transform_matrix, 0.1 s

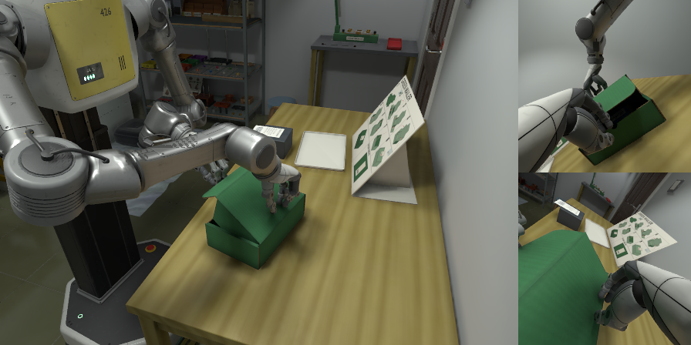R 614 9 871, 0 0 -100, 27 96 1, 21, tips 15 31 135, 25 68 135, 7 69 135, -11 44 71. L 420 30 873, 43 -4 -90, -90 9 -43, 7, tips 17 -38 134, 26 -62 135, 7 -61 135, -11 -44 71. Base. Camera 875 -633 1403, -37 76 -54, 90 44 0
right matrix: -0.964 0.266 0.003 0.614 0.266 0.964 0.005 0.009 -0.002 0.005 -1.000 0.871; gripper: 0.021; thumb: 0.015 0.031 0.135; index: 0.025 0.068 0.135; middle: 0.007 0.069 0.135; ring: -0.011 0.044 0.071
left matrix: -0.099 -0.896 0.433 0.420 -0.995 0.090 -0.042 0.030 -0.001 -0.435 -0.901 0.873; gripper: 0.007; thumb: 0.017 -0.038 0.134; index: 0.026 -0.062 0.135; middle: 0.007 -0.061 0.135; ring: -0.011 -0.044 0.071
base: 0.000 0.000 0.000

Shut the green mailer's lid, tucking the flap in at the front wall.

right matrix: -0.965 0.264 -0.001 0.612 0.264 0.965 0.001 0.009 0.001 0.000 -1.000 0.865; gripper: 0.023; index: 0.026 0.071 0.136; middle: 0.007 0.070 0.135
left matrix: -0.100 -0.896 0.432 0.417 -0.995 0.090 -0.043 0.030 0.000 -0.434 -0.901 0.858; gripper: 0.008; index: 0.026 -0.063 0.135; middle: 0.007 -0.063 0.135
